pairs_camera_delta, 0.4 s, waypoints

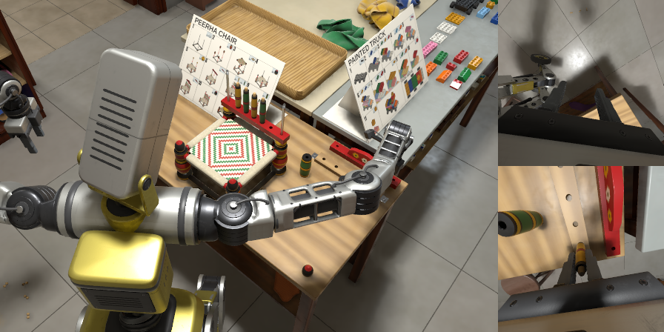R 405 40 1378, 0 62 78, 66 -59 47, 18. L -612 -72 1277, 0 62 79, 1 -79 62, 54. Base. Camera 1899, 0 -62 -78

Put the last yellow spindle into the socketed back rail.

R: position x=+0 y=-11 z=-14 grip=-18 | L: position x=+0 y=+0 z=+0 | base forward=+0 left=+0 turn_left=+0.0
